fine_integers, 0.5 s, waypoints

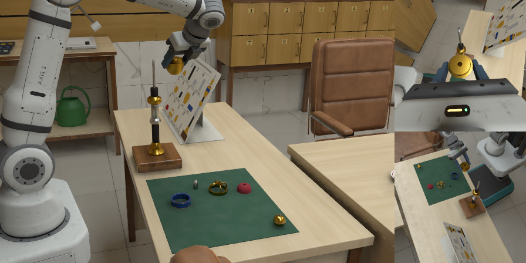R 514 184 375, -13 69 -71, 98 18 -1, 58. Camera 20 -939 651, 42 83 -37, 89 -45 1
51355,18381,37547,-15788,-18897,-6364,5753

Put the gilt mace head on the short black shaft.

49593,29564,41347,-15829,-18860,-6554,4785
